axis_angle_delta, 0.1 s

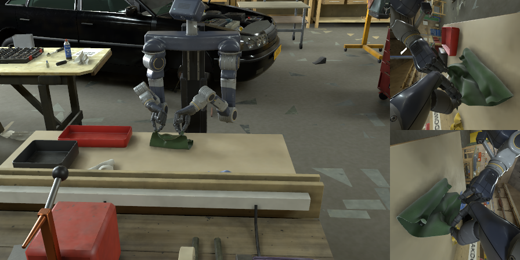R 428 -158 925, 70 -10 -71, 14 99 0, 0, tips 15 41 122, 17 55 123, 7 45 62, -10 43 56, -22 42 51. L 443 -39 922, 70 -10 -71, 14 99 0, 0, tips 15 -37 125, 23 -48 125, 6 -47 126, -10 -43 56, -22 -42 51. Base. Camera 2168 138 1744, -90 -5 -43, -5 100 -1

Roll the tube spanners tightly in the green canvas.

right position: -1.3 0.2 -0.4; rotation: -0.43 -0.90 0.00 1.5; thumb: 0.4 2.2 -1.0; index: 0.4 -2.0 -1.0; middle: 0.0 0.0 0.1; ring: 0.0 -0.1 0.0; little: 0.0 0.0 0.0
left position: -1.1 0.1 -0.3; rotation: -0.16 -0.95 -0.28 1.8; thumb: 0.3 -2.9 -1.4; index: -0.4 1.4 -0.6; middle: -0.2 1.4 -0.9; ring: 0.0 0.0 0.0; little: 0.0 0.0 0.0
base: 0.0 0.0 0.0
